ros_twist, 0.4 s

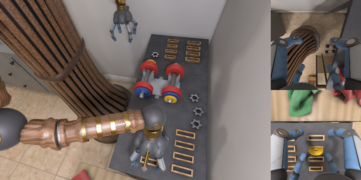R 549 -431 886, 0 -25 -97, -70 69 -18, 116, tips 0 -68 179, 68 0 178, 0 68 179, -67 0 178. L 211 307 930, 0 -14 -99, 71 70 -10, 136, tips 0 78 179, 77 0 179, 0 -78 179, -77 0 179. Base. Camera 583 -547 1621, -21 50 -84, 96 26 -9

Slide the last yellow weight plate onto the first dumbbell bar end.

right_twist: {linear: {x: 0.000, y: 0.003, z: -0.005}, angular: {x: 0.00, y: 0.00, z: 0.00}}
right_gripper: {position: 0.116}
right_thumb: {thumb_x: 0.000, thumb_y: 0.000, thumb_z: 0.000}
right_index: {index_x: 0.000, index_y: 0.000, index_z: 0.000}
right_middle: {middle_x: 0.000, middle_y: 0.000, middle_z: 0.000}
right_ring: {ring_x: 0.000, ring_y: 0.000, ring_z: 0.000}
left_twist: {linear: {x: 0.001, y: 0.000, z: 0.000}, angular: {x: 0.00, y: 0.00, z: 0.00}}
left_gripper: {position: 0.135}
left_thumb: {thumb_x: 0.000, thumb_y: 0.000, thumb_z: 0.000}
left_index: {index_x: 0.000, index_y: 0.000, index_z: 0.000}
left_middle: {middle_x: 0.000, middle_y: 0.000, middle_z: 0.000}
left_ring: {ring_x: 0.000, ring_y: 0.000, ring_z: 0.000}
cmd_vel: {linear: {x: 0.000, y: 0.000}, angular: {z: 0.000}}
